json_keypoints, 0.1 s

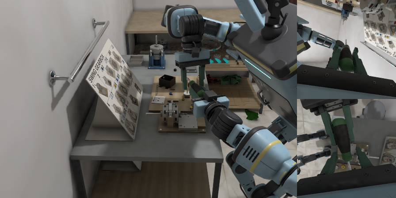R 427 -9 212, 0 20 -98, 100 0 0, 52. L 426 33 208, 2 -100 2, 100 2 0, 33. Base. Camera 795 879 721, -19 -84 -51, -97 24 -3
{"right": {"points": [426.3, -33.0, 329.7, 390.3, -8.9, 212.1, 462.7, -8.6, 212.2]}, "left": {"points": [423.2, 153.2, 206.2, 452.3, 33.8, 208.2, 399.5, 32.6, 208.3]}, "base": [0.0, 0.0, 0.000]}

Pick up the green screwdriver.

{"right": {"points": [426.3, -33.6, 333.1, 389.6, -9.5, 215.5, 463.6, -9.3, 215.7]}, "left": {"points": [423.2, 153.2, 206.2, 435.9, 33.5, 208.4, 415.9, 33.1, 208.5]}, "base": [0.1, 0.0, 0.000]}
